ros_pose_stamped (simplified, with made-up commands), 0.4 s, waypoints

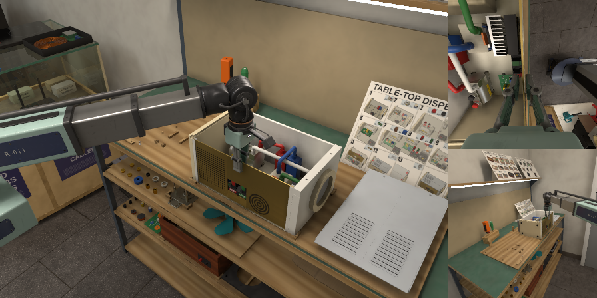R 608 -442 172, 0 0 -100, -100 0 0, 12. Base. Camera -33 -926 829, 61 52 -60, 63 -77 -2
pose: {position: {x: 0.6076, y: -0.4424, z: 0.1718}, orientation: {x: 0.707, y: -0.708, z: -0.001, w: 0.001}}
gripper: {position: 0.0120}
base: {forward: 0.0000, left: 0.0000, turn_left: 0.000}

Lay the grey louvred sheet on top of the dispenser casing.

pose: {position: {x: 0.6073, y: -0.4432, z: 0.1907}, orientation: {x: 0.707, y: -0.708, z: -0.001, w: 0.001}}
